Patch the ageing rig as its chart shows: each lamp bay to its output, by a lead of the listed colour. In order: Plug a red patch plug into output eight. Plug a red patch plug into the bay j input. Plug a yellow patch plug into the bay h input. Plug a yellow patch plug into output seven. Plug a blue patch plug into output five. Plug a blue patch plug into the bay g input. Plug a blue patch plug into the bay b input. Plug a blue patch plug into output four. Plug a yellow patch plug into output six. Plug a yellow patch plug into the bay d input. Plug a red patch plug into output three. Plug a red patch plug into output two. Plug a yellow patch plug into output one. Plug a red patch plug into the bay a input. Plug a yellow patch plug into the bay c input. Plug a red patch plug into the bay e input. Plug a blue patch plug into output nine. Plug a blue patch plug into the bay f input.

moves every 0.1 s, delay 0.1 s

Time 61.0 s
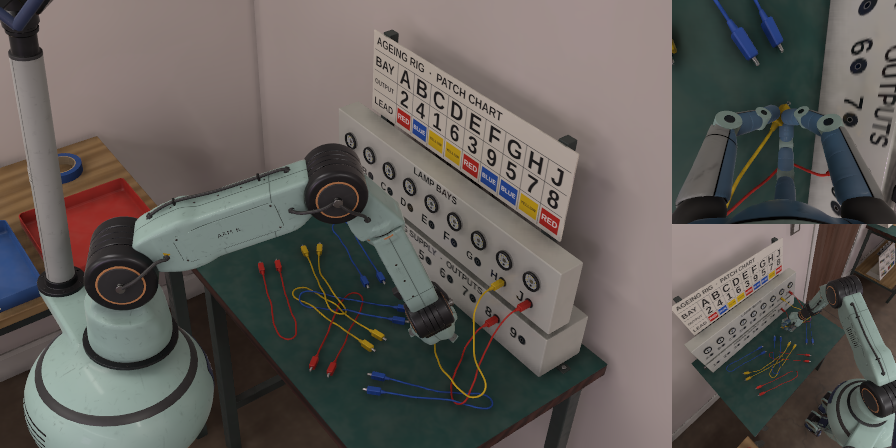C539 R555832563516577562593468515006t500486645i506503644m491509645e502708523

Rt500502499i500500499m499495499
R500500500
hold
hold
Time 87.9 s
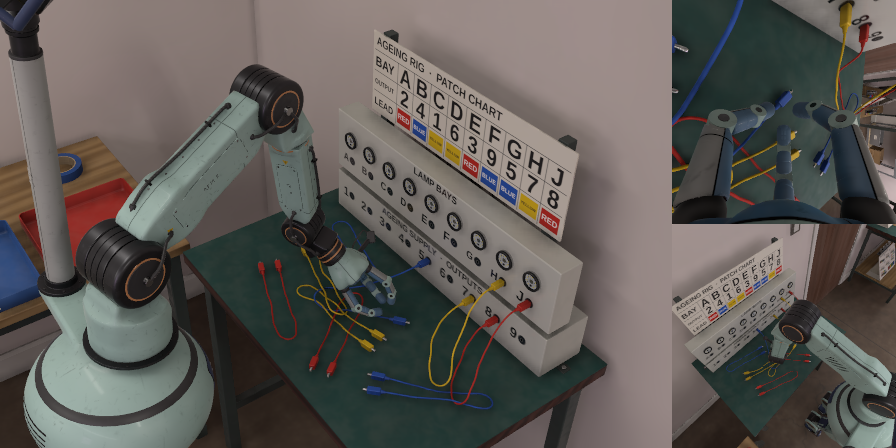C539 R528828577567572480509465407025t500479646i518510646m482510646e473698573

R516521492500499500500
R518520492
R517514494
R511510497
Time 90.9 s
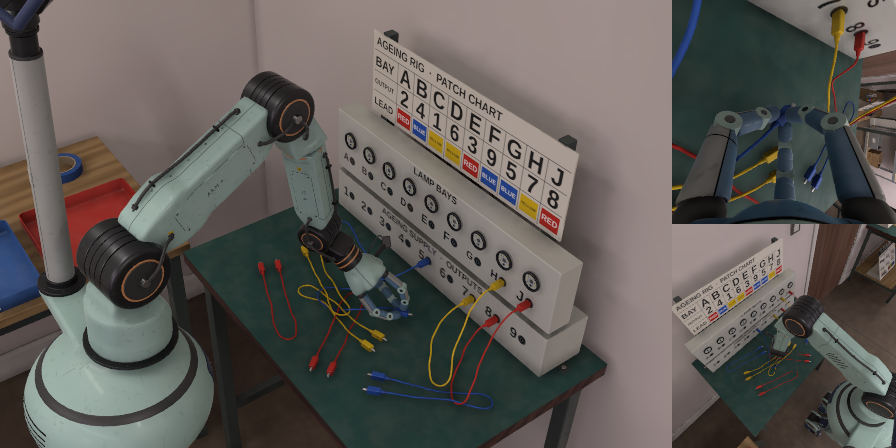C539 R537828574567572481512465407009t500486645i508505644m489509646e477699568

R504476495500485499500t500509496i495497497m510491494
R506477493500483498500t500510495i494496496m512490492
R508478490501484498500t500511494i493496496m513489491
R510478489502485498500i494497497
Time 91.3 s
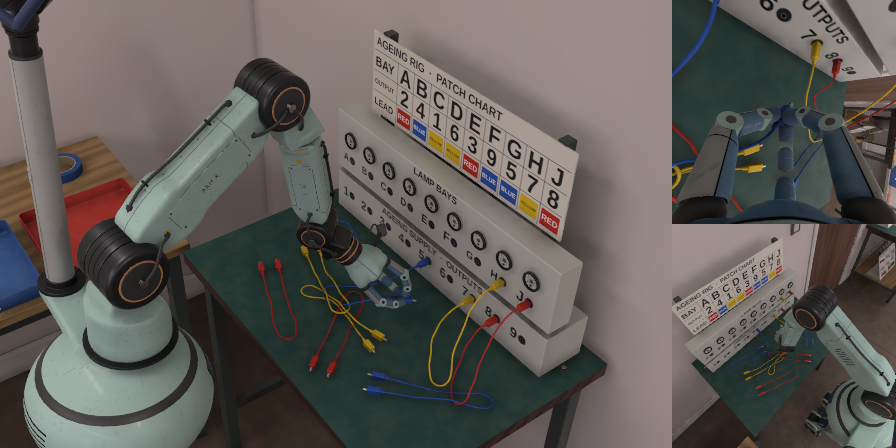C539 R538817572571570496530465411006t500487645i505503642m489509646e476688560

R512479489502485497500i495497498
R513481490502486497500t500511494m513488491
R515482490502486497500t500512494i495497497m514487490
R516483490502486497500
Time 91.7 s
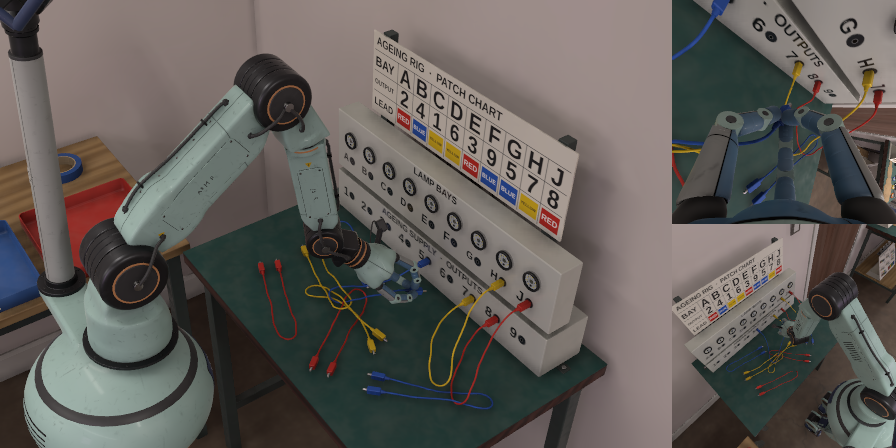C539 R543808568572568514547466419005t500488645i505503643m489509646e478681549

R517484491502486497500t500514492i493496496m516486488
R520486494501485497500t500511493i497498498m513488490
R521488497501485496500t500513493i495497497m515486489
R521490500500484496500i496498498m514487490
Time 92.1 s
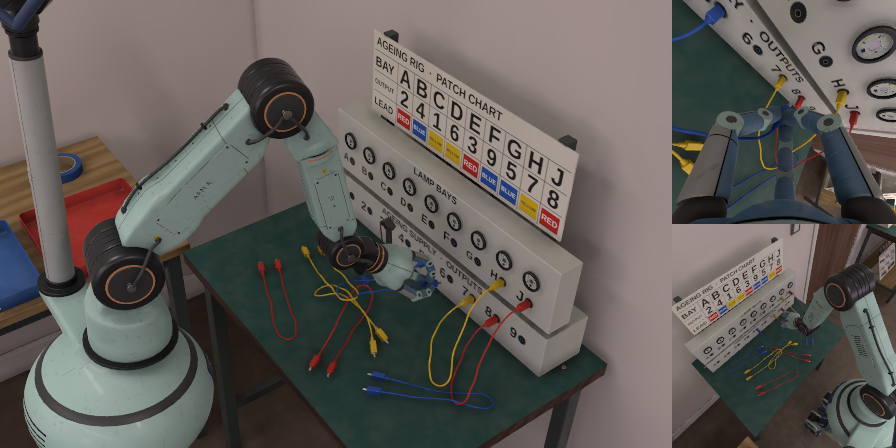C539 R551801565571564531562465430005t500488644i504503642m489509646e480678538

R521493503500484496500t500514492i494497497m516485488
R523496508499486497500t499512493i497498498m514486489
R524499512499490498500t499514492i495497497m516485488
R522500514t499512493i498499499m513487490
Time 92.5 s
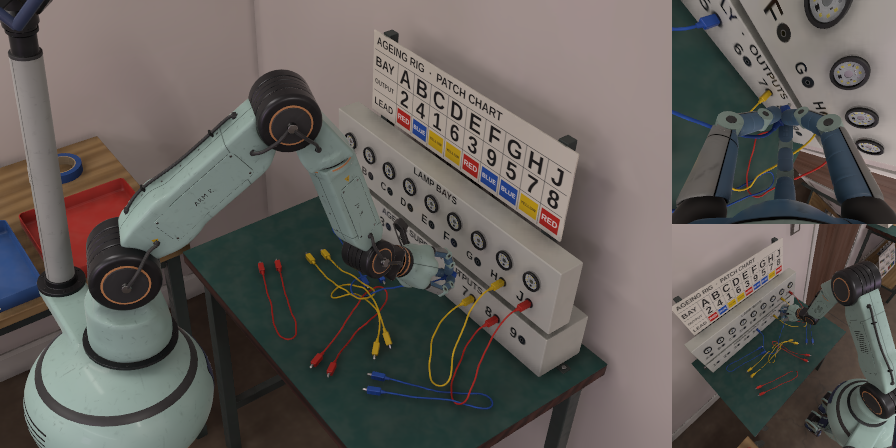C539 R560798567565560546574461446005t500488644i504503643m489509646e484680532

R518500513
R510499508t499512493m513486490
Ri498500500
R500500500
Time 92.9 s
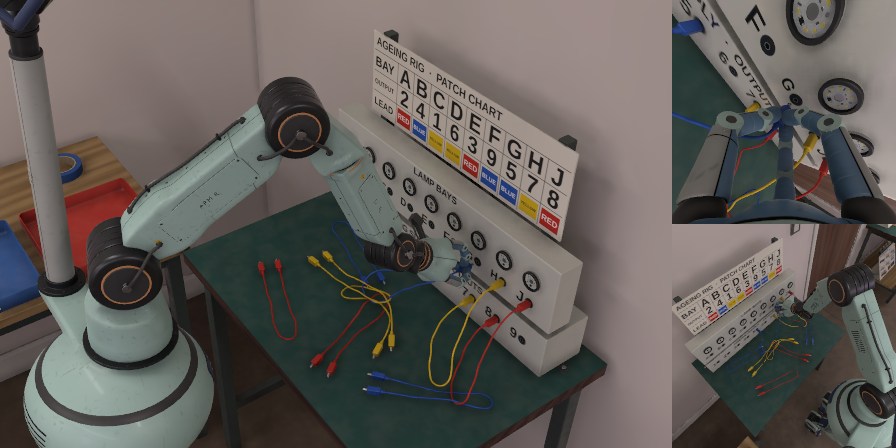C539 R568797572564560548576460449005t500488644i505503643m489509646e486683533

hold
hold
hold
hold
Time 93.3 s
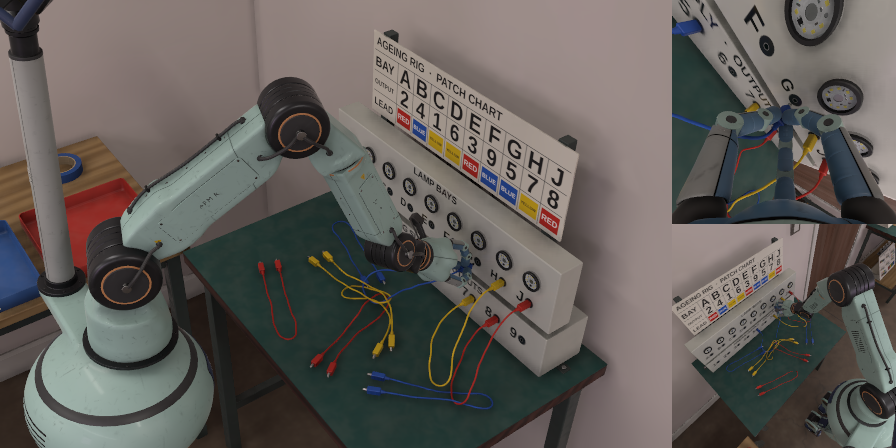C539 R568797572564560548576460449005t500488644i505504643m489509646e486683533

R501501501503501496500
R502502503505503492500t499512493i499499499
R503502503504503494500t499513493i498499499m514485489
R504499502t499512493i499499499m513485489
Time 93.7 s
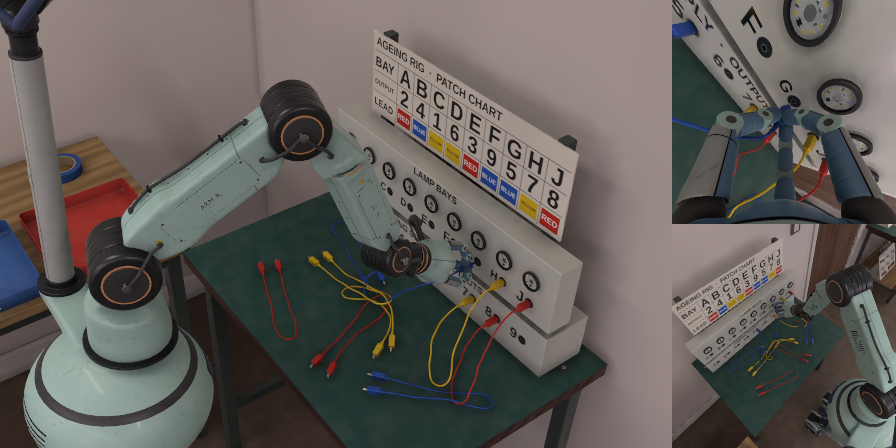C539 R568798572568554549573458446005t500488644i505503643m489509646e487685534

R504500502t499512493
R504500503t499512493
R504500504t499512494i496497497m513486491
R505500504t499514493i494496496m515485489
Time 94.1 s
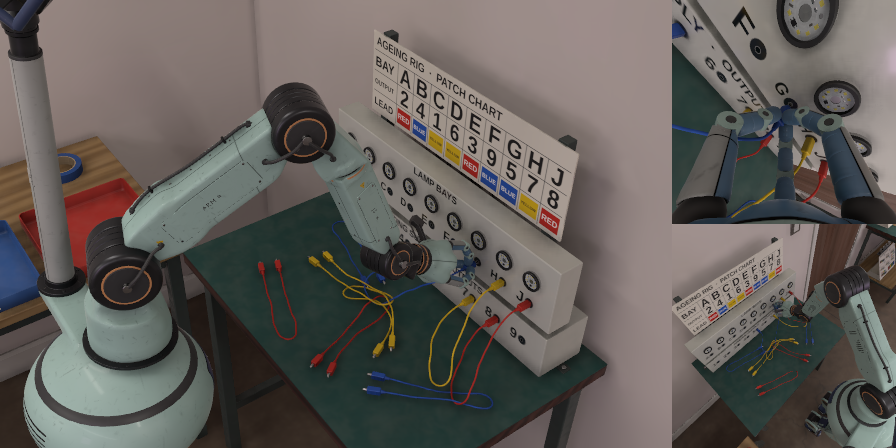C539 R570798573570552549571457444005t500488644i505503643m490509645e488687534

R505501504t499515491i492495494m517484487
R506501504t499517490i490494493m519483485
R506500505t499517490
R506500505t499517490i491495494m519484485
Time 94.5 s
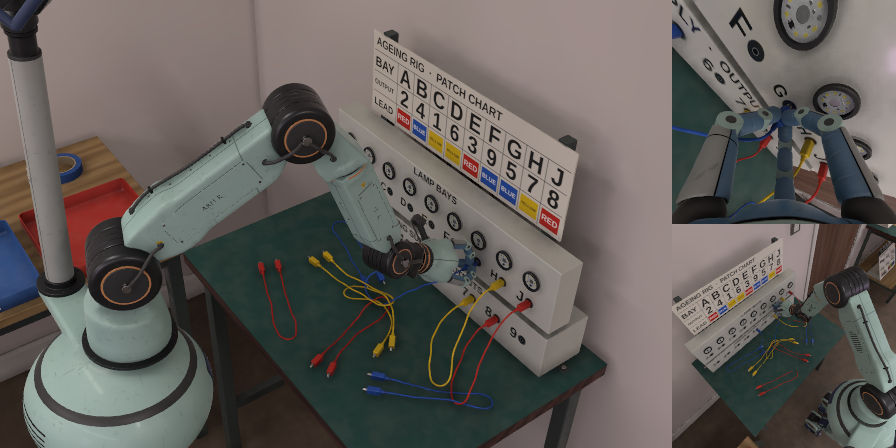C539 R571798574570552549571457444004t500488644i504503642m489508645e488687535

R507501505t499517490m519484486
R507501505
hold
Rt499517490i492496496
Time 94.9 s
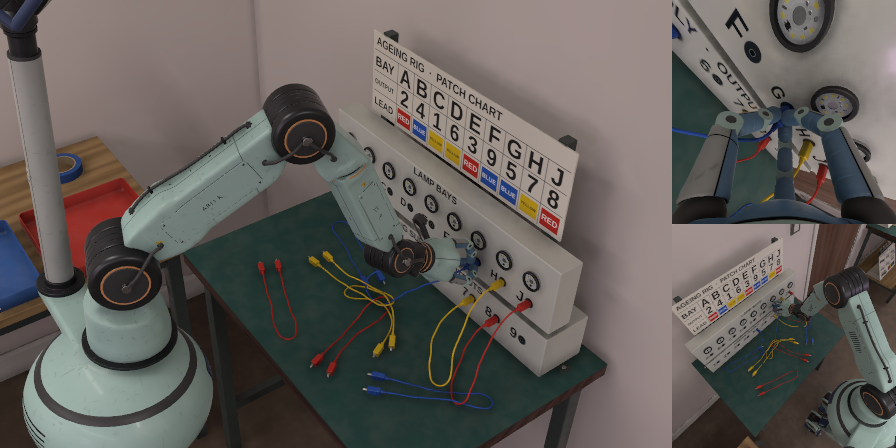C539 R572798574570552549571457444004t500488644i504503642m489508645e489687535

R500501501
R497501499
R499501500t499518489m519484485
R501500501t499515491i495497496m517484486
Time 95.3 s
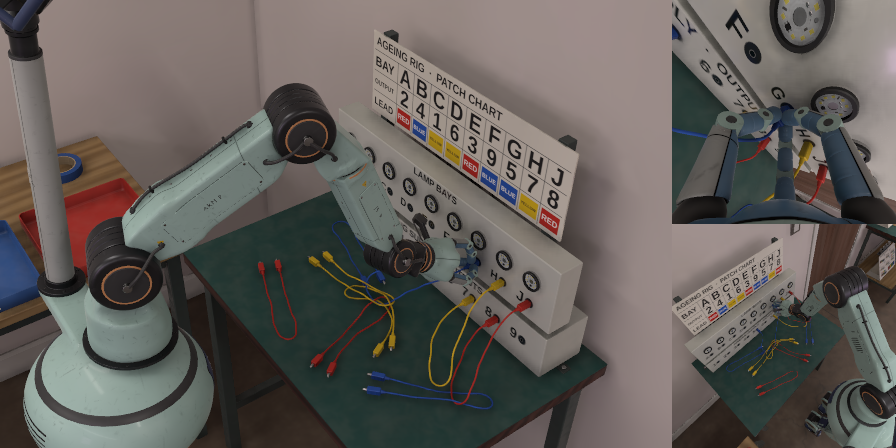C539 R572798574570552549571457444005t500488644i504503643m489509645e488687535

Rt499516490i493496495m519483485
Rt499515491i495497497m517484487
Rt499512493i498499499m514486489
Rt499512493i497498499m515485489
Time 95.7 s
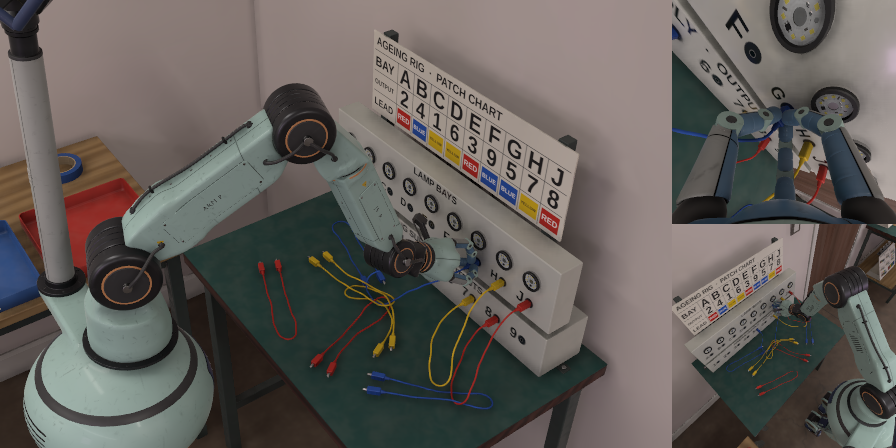C539 R572798574570552549571457444004t500488644i504503642m489509645e488687535

Rt499514492i495497497m517484487
Rt499512493m515488490
Rt500504498i498499499m505495497
Rt500499500i501501500m499500500
Rt500497500i503502500m498501500
hold
